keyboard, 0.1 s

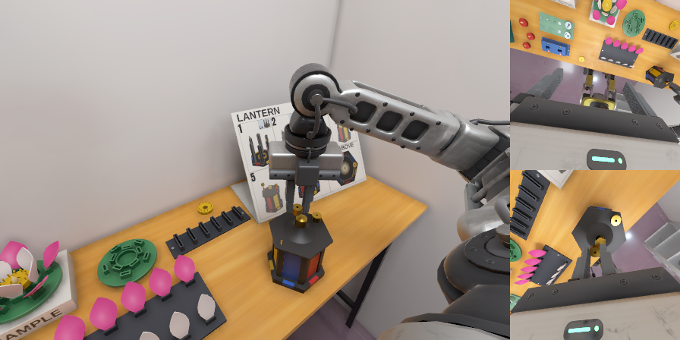R 79 298 333, 0 100 0, 100 0 -2, 19. L -336 13 103, 0 100 0, 78 0 63, 110. Base. Camera 483, 0 55 83, 100 0 0

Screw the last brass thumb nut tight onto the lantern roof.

R> a8 f1 s7 q6 x19
